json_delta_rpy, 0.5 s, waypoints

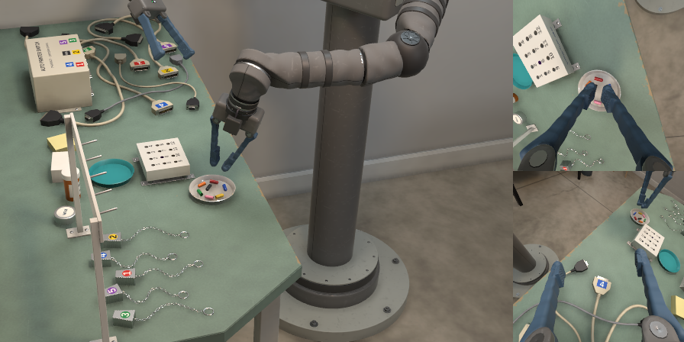R 453 -241 147, 14 77 -62, 92 13 38, 124. L 661 92 72, 7 -28 -96, -37 88 -28, 11. Camera 1866 1102 1128, -66 -50 -57, -62 79 3

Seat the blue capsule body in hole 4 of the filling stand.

{"right": {"position": {"x": 0.1, "y": -0.2, "z": 0.0}, "rotation": {"roll": 0.1, "pitch": 0.0, "yaw": 0.0}}, "left": {"position": {"x": 2.3, "y": 7.9, "z": -35.5}, "rotation": {"roll": 8.1, "pitch": 22.4, "yaw": 34.6}}}
